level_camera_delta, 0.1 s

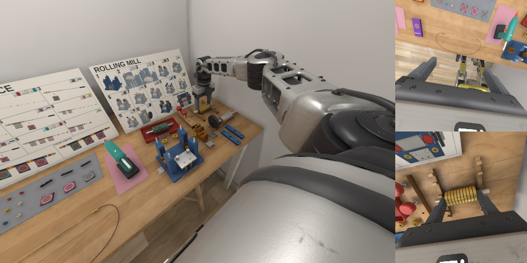R 30 419 604, 0 100 0, 77 0 64, 71. L -353 112 18, 0 100 0, 76 0 64, 110. Base. Head -40 46. Camera 463, 0 72 69, 100 0 0

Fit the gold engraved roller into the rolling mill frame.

R498464494500500500490 L500500499500500500500 B500500500
